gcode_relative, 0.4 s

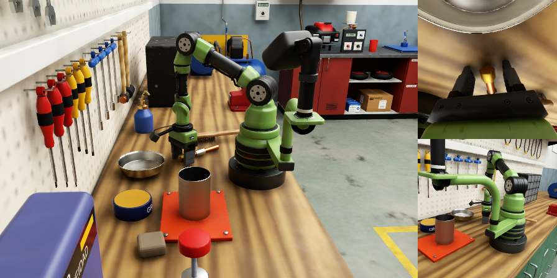R 229 -122 914, 0 0 -100, 59 -80 0, 56. Camera 221 1022 1439, -6 -93 -37, -100 6 1

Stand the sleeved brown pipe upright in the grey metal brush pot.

G91 G1 X0.0 Y0.0 Z0.0 A0.0 B0.0 C-0.2 S12.7
